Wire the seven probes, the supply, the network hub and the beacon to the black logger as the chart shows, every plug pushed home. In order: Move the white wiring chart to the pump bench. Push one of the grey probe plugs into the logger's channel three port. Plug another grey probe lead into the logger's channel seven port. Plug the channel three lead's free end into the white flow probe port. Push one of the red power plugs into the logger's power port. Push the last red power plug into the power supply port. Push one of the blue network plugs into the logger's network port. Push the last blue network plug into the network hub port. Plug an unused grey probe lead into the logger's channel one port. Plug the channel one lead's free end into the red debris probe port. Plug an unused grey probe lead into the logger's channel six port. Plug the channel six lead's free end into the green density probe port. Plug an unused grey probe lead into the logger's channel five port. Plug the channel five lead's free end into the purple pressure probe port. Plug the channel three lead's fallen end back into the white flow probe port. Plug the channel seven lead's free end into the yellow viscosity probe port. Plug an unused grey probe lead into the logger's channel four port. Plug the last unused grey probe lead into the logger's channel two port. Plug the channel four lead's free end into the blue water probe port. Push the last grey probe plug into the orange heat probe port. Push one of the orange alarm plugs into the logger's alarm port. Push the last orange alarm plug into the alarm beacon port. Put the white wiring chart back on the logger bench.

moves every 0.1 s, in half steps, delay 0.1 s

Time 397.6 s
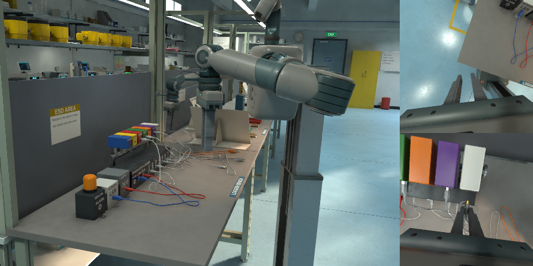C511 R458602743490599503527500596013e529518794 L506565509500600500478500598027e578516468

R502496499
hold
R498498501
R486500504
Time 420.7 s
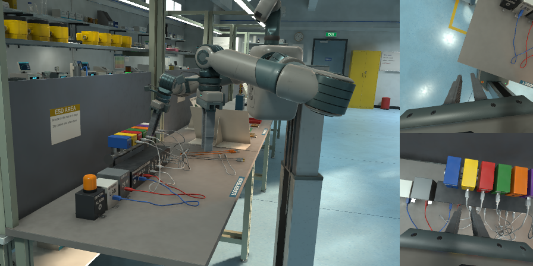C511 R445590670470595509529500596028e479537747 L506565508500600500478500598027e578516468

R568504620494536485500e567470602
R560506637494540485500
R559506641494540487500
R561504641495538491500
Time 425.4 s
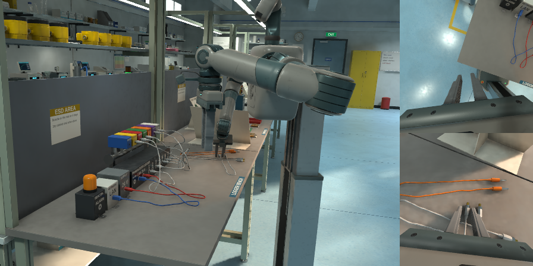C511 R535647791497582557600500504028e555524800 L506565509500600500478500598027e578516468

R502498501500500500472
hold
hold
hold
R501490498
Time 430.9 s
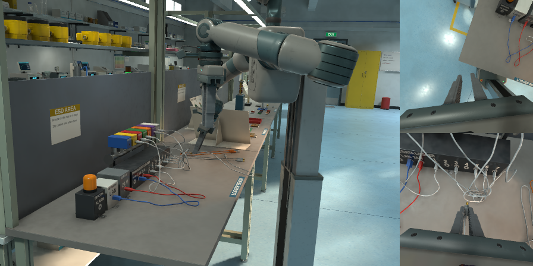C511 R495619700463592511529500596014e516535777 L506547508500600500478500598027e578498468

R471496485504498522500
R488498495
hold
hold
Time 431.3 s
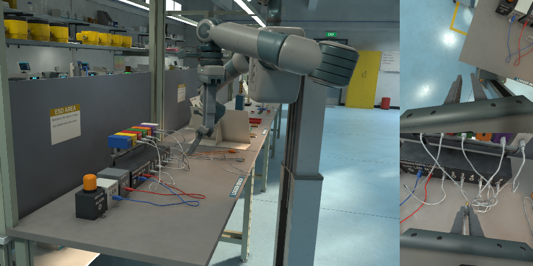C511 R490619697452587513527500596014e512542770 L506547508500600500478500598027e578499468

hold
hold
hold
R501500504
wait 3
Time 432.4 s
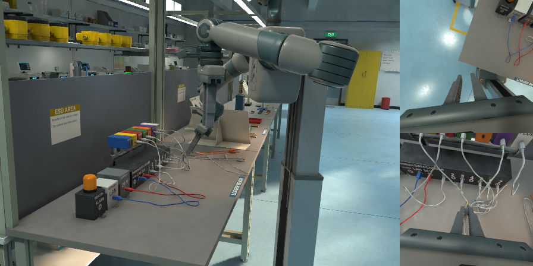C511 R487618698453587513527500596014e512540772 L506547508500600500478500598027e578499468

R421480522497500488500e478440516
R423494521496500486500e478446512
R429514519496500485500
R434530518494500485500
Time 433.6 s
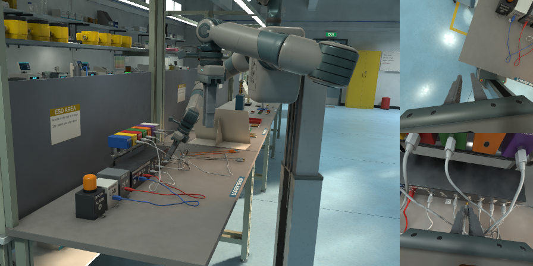C511 R460633707454588513527500596014e509535772 L506547509500600500478500598027e578499468

R500528508504498515500
R501512504
hold
R502500501
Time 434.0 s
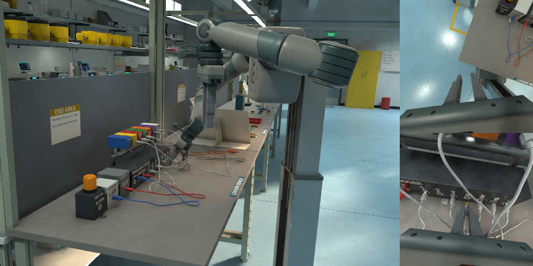C511 R460639709445582515526500596014e512541771 L506547509500600500478500598027e578499468

hold
hold
hold
R490498503
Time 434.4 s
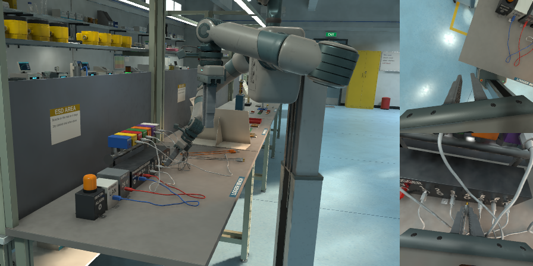C511 R460639709445582515526500596014e512541771 L506547509500600500478500598027e578499468

R478500504
R472500504
R474498505
R477498506e486490495
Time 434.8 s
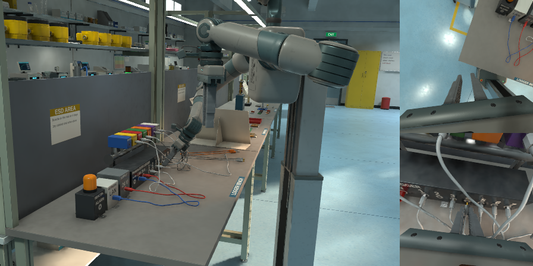C511 R456639709445582515526500596014e511541770 L506547509500600500478500598027e578499468

R479498508
R477500508
R475500509
R477500508501502502500
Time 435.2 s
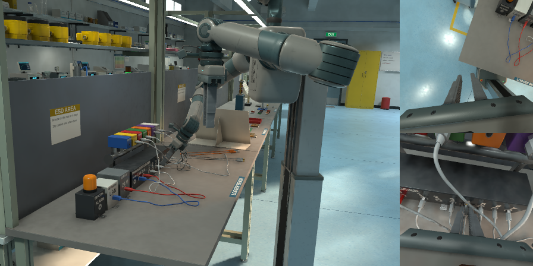C511 R454639710446583515526500596014e509539770 L506547508500600500478500598027e578499468

R481500507
hold
hold
R491500505
R495500504499500502514
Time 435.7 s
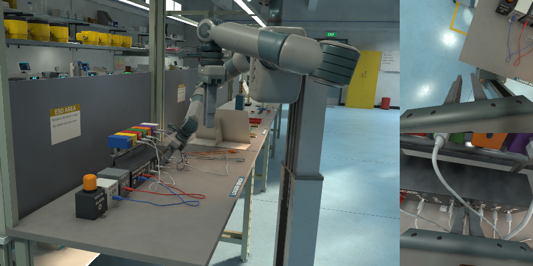C511 R453639710446583516527499596014e509539769 L506547508500600500478500598027e578498468

hold
hold
R505498503501500502500
hold
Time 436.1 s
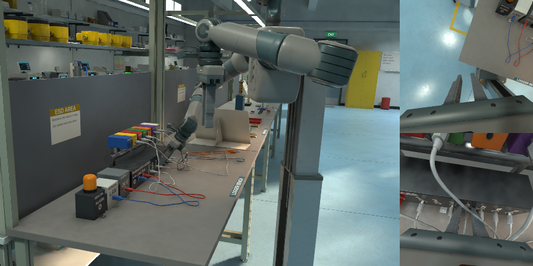C511 R451639710446583515527500596028e509539770 L505547509500600500478500598027e578498468

hold
hold
hold
hold
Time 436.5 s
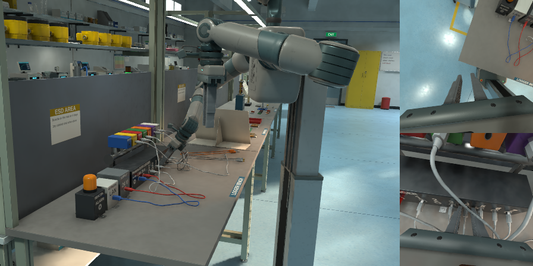C511 R452639711445582516527500596028e509540770 L506547509500600500478500598027e578499468

R512484497499500498500
R525466491499500496500
R533446485498500492500
R539434477497500490500e491470513
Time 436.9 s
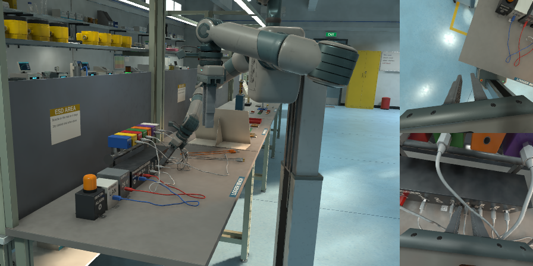C511 R454636709446583515527500596028e510539770 L506547509500600500478500598027e578499468

R544422471496500486500e484462511
R547412467495500483500e482460509
R554402469494500477500e483450513
R564394476492500471500e487440520
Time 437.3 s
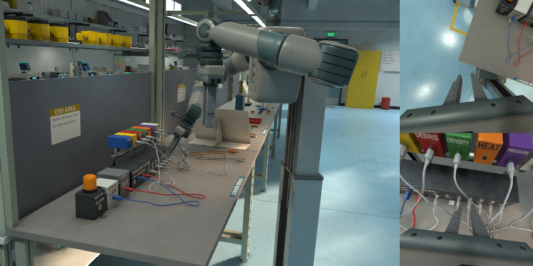C511 R462621704454588513527500596028e508533773 L506547509500600500478500598027e578499468

R575392500490498463500e504422536
R583398525491496459500e527414555
R581422546492482463500e555414566
R574450559494466471500
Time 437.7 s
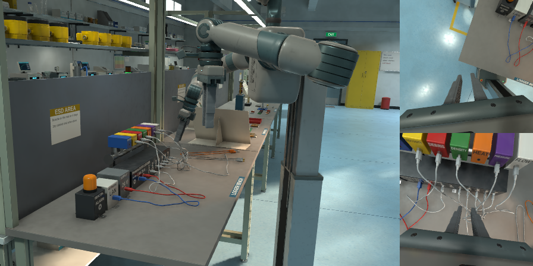C511 R475603704473596507525500597028e509520779 L506547508500600500478500598027e578499468

R563480566497446482500
R556498570499434490500
R552508569501426496500
R550512569499426498500
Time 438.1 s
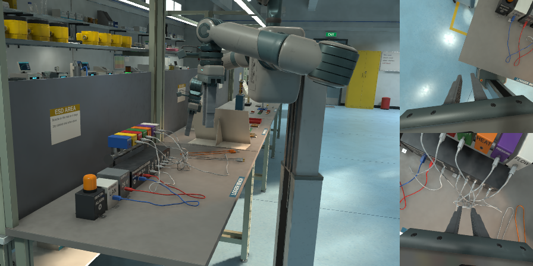C511 R486599716483599499491500600028e524508791 L506547509500600500478500598027e578499468

R550512569499424498500
R550512569500424500500
R551510567502424499500
R551512567502424499500
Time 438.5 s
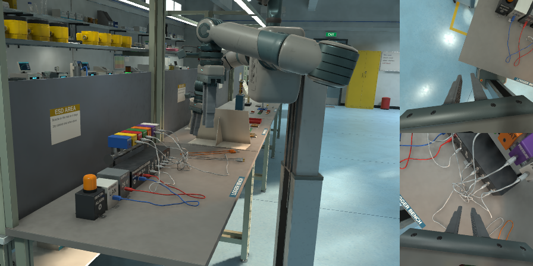C511 R495601728486599491447500585028e544501798 L506547509500600500478500598027e578499468

R553512564500424500500
R555514564498424501500
R558514561497426503500
R561516556495426504500
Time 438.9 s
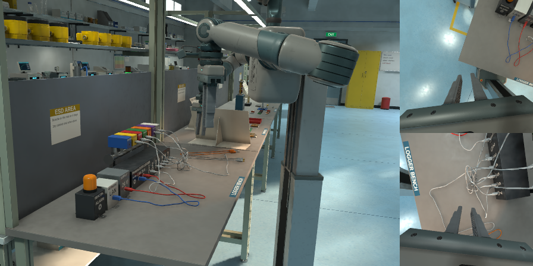C511 R504604740492599486414500551028e559495801 L506547509500600500478500598027e578499468

R566518551490426503500
R568520546488424503500e552480500
R571522541486426502500e544486501
R575524538484426500500
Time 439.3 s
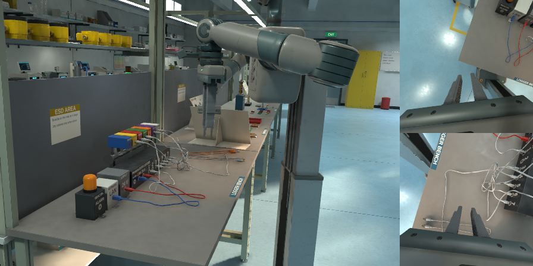C511 R516608749499597478400500507028e570489802 L506547509500600500478500598027e578499468

R578524535481426497500
R582526534480426495500
R584526533481426493500
R586526533481426491500
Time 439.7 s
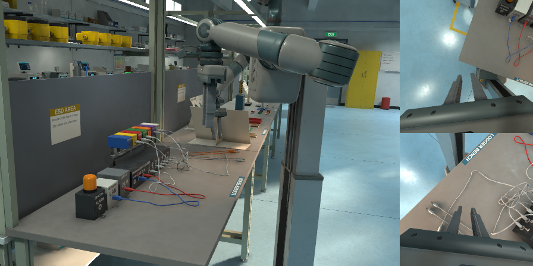C511 R530612755513594469407500462028e574488801 L506547509500600500478500598027e578498468

R586526535482426488500
R587526537484428486500
R587526538487428483500
R585526539489428482500
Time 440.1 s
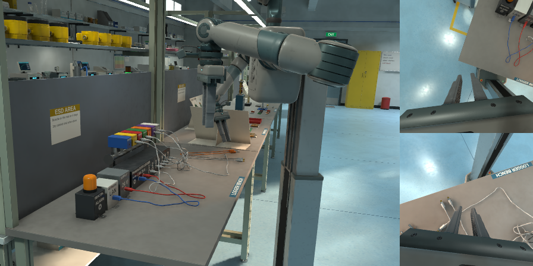C511 R545617762534589469434500425028e570490802 L506547509500600500478500598027e578498468

R578528537491434484500
R567530534494442485500
R546534523497462488500
R525536514498480494500
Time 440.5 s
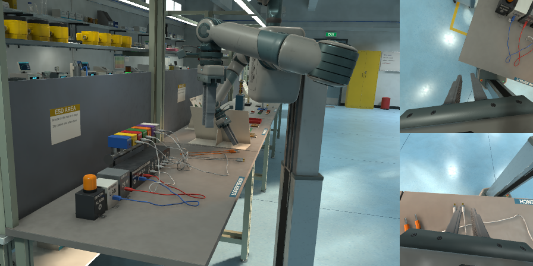C511 R558623768553583482468500405028e564494801 L506547509500600500478500598027e578498468

R510526506499492498500
hold
hold
hold
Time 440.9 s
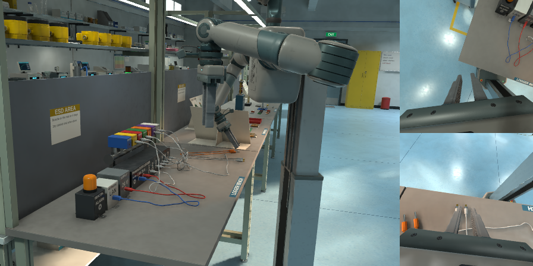C511 R560627769555582485473500404028e559498801 L506547509500600500478500598027e578498468

hold
hold
R499498498
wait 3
R507516496499496496500
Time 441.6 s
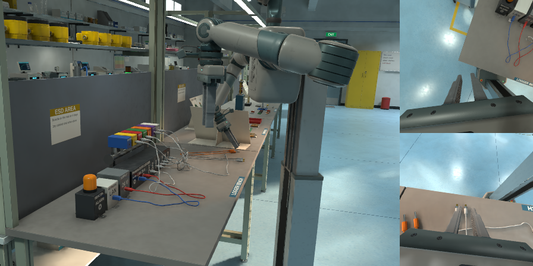C511 R560627769555582485473500404028e559498801 L506547509500600500478500598027e578498468

R515534494497490490500
R522558490495482483500e425562483
R525570491497478480500
R519568493498482484500
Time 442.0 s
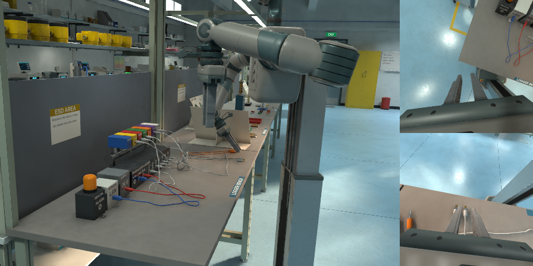C511 R563634768562577487480500402028e553504800 L506547509500600500478500598027e578498468

R514556496499488490500
R510546497
R506538498
R502526499
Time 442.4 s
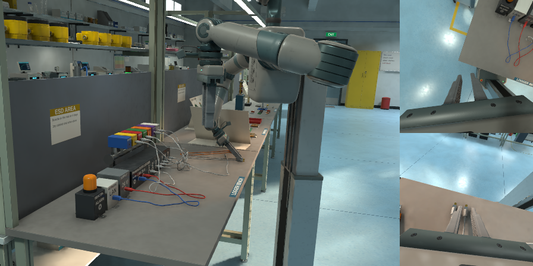C511 R565644767568573491487500401028e542515795 L506547509500600500478500598027e578499468

hold
hold
R500498500500500500500
R502498499500500500473
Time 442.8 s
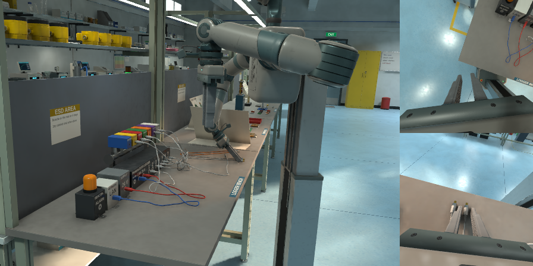C511 R565647767568573491487500401028e540518794 L506547509500600500478500598027e578499468

hold
hold
hold
R500490500
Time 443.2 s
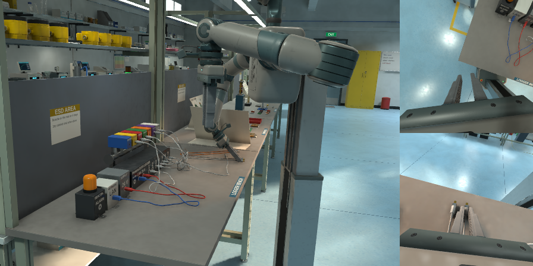C511 R565647767568573491487500401014e540518794 L506547509500600500478500598027e578499468

R496472501
R490448501
R486426502
R486420502
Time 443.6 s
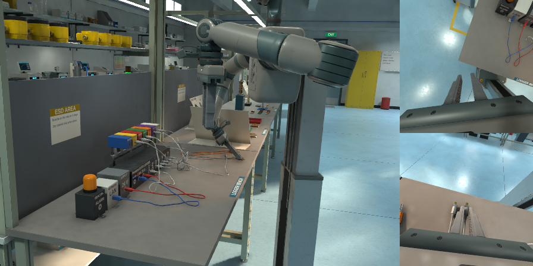C511 R563641767567573491487500401014e542515796 L506547509500600500478500598027e578499468

R488430501
R492454502
R498476501
hold
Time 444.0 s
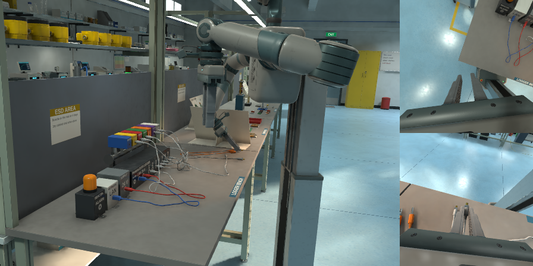C511 R561630767567573491487500401014e548507799 L506547509500600500478500598027e578499468

hold
hold
hold
R494498491501510504500
R485496481503520510500
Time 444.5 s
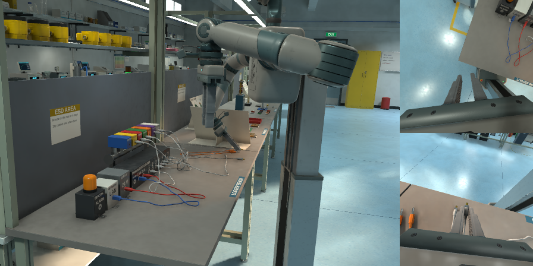C511 R561629767568573491487500401014e549506799 L506547509500600500478500598027e578499468

R470494467505538517500
R459492455506552523500
R450490447509562526500
R444488445512568528500
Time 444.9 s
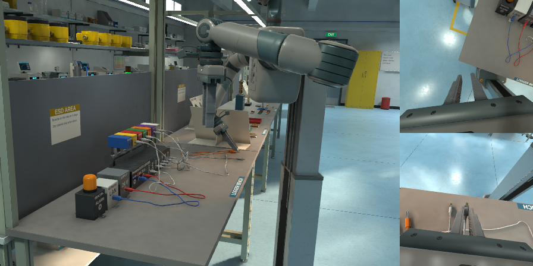C511 R556629762558579481468501405014e553503800 L506547509500600500478500598027e578499468

R442488445516570527500
R440488448519570526500
R443488451521568523500
R446488455522564519500
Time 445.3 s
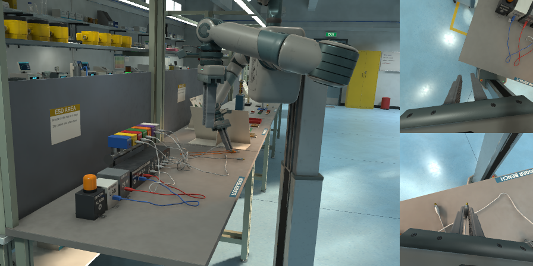C511 R545627753533589470431501427014e561496801 L506547509500600500478500598027e578499468

R451488457521562515500
R454488459520560513500
R455490458519558509500
R459490455518560505500
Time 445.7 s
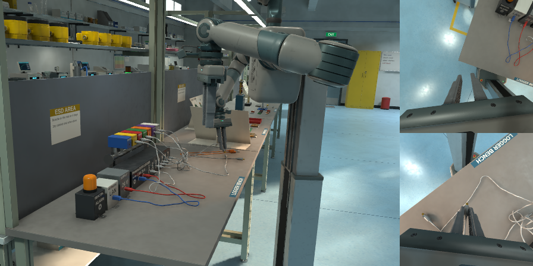C511 R536625745512596474409501459014e564494801 L506547509500600500478500598027e578498468

R457492449518562504500
R458494443513566503500
R457496435511570501500e437542490
R462500428504574501500
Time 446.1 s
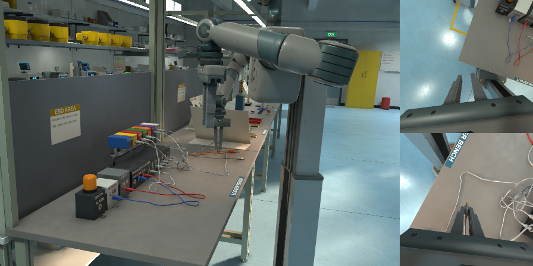C511 R528624736501598482400500496014e558499801 L506547509500600500478500598027e578498468

R459500420500576500500
R464504414494576502500
R465506408491576505500
R466508406488576509500
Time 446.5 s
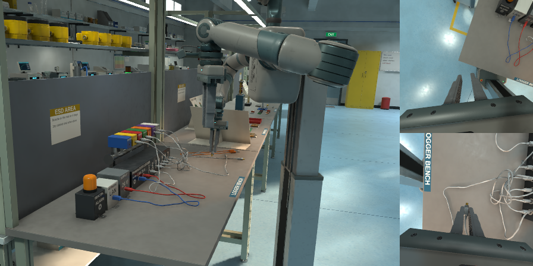C511 R520624722493599484409500541014e546508798 L506547509500600500478500598027e578499468

R464508406489578511500
R462506407489576511500
R458508408489576513500e444610439
R446510415490574517500e448614429
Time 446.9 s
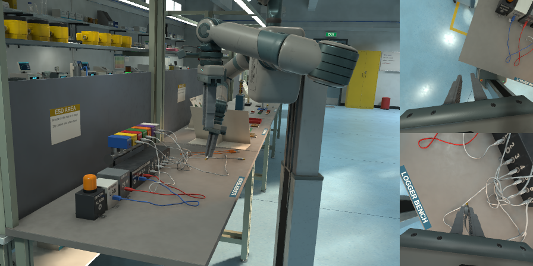C511 R514626705480597485438500578014e536524791 L506547509500600500478500598027e578499468

R433512421490572524500e456618421
R413516432491568529500e466618414
R395518442493566535500e470614406
R375520453496562540500e470606398
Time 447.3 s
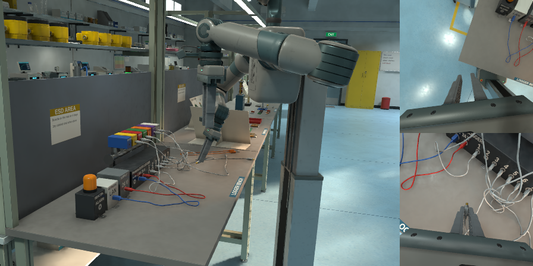C511 R502628690462592492478500598014e528545778 L506547509500600500478500598027e578499468

R363522463500558546500e471598392
R367524476503548541500e471578400
R379524491505538532500e472554419
R396524508504524522500e474526449
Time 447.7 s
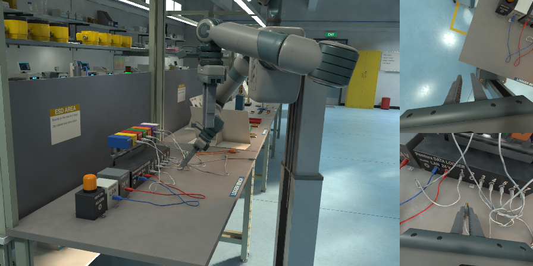C511 R478632682440580509515500599014e522562759 L506547508500600500478500598027e578499468

R408524521503514512500e474504474
R424522527502506506500e479492493
R440518525e484488500
R467512517
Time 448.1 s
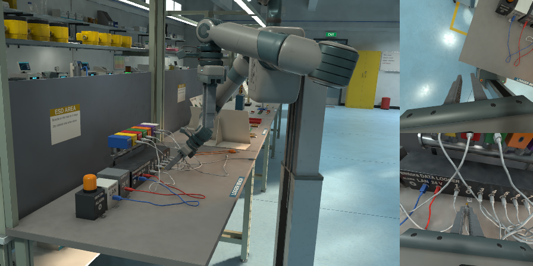C511 R461637684434573518527500596014e518565753 L506547508500600500478500598027e578499468

R486504508
hold
hold
hold
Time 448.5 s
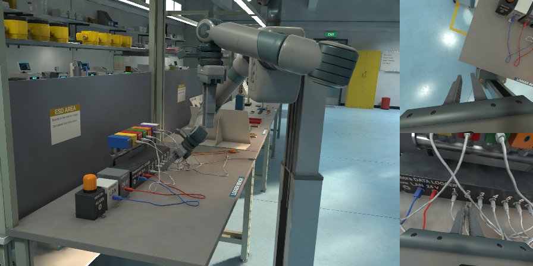C511 R456638686434573518527500596014e517564753 L506547508500600500478500598027e578499468

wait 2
R501498504
R502498506
hold
R503500503
R502500501
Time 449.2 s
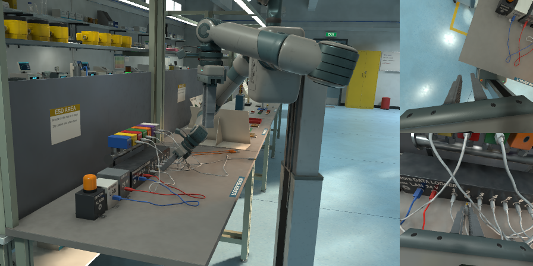C511 R456638687434573518527500596014e517564754 L506547508500600500478500598027e578499468

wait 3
R499498502
R488498503
R474498505
R469498506
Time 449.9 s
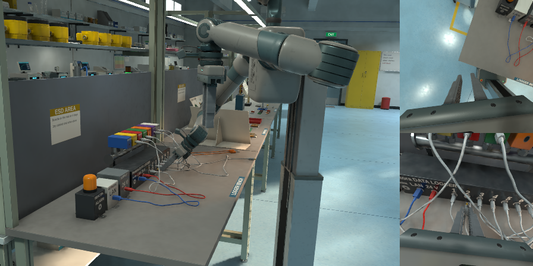C511 R455639687434573518527500596014e517564753 L506547508500600500478500598027e578499468

R469498506
R473498507
R477498506
R481498505e485490498
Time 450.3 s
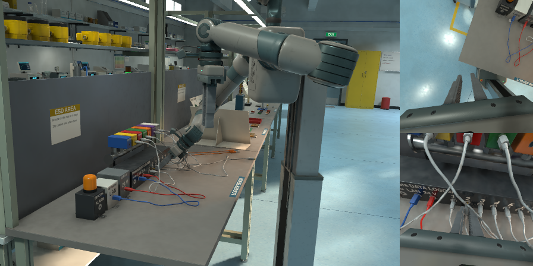C511 R450639688434573519527500596014e515563753 L506547508500600500478500598027e578499468

R479500506
R475500507
R474500509
R477500508
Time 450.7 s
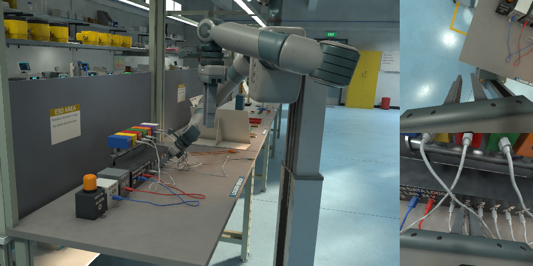C511 R447638688435574519527499596014e513561753 L506547508500600500478500598027e578498468

R481498507
hold
hold
R489498505
R495498504501500504514
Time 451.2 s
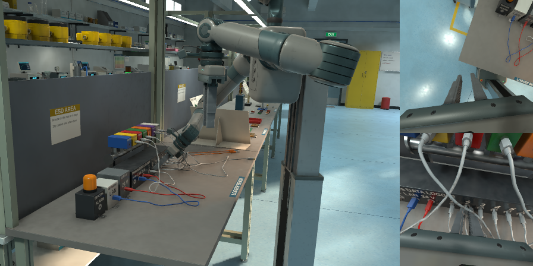C511 R447639688435574518527499596014e513561753 L506547508500600500478500598027e577498468

hold
R494498502
hold
R506498500
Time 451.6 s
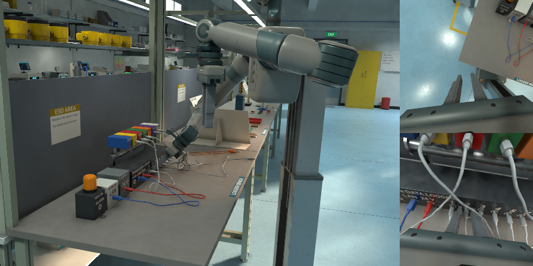C511 R445639689435573519527499596028e513561753 L505547508500600500478500598027e578498468

R506498500498500501500
hold
hold
hold
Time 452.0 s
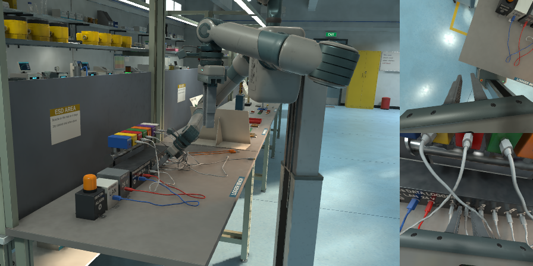C511 R446638688434573518527500596028e513562753 L506547508500600500478500598027e578499468

hold
R516486500
R532472495499500498500
R554458492498500492500
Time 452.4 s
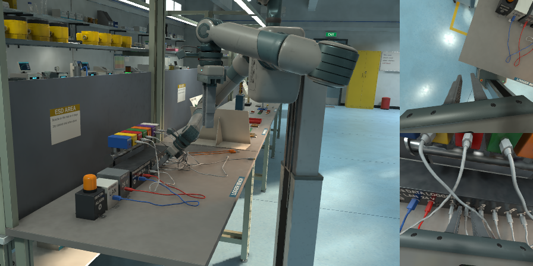C511 R447638688434573518527500596028e513562753 L506547508500600500478500598027e578499468

R567450486496500485500e498486515
R583444486493500473500e493478521
R594436487490500463500e488468526
R603426507487500454500e493452543
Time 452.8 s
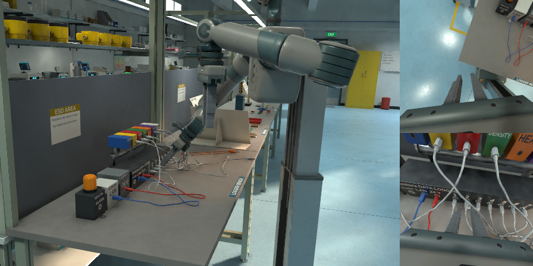C511 R458630686441579516527500596028e514559756 L506547508500600500478500598027e578499468

R605418527486500448500
R602418553485502446500
R598422571485506446500
R586436588488512456500
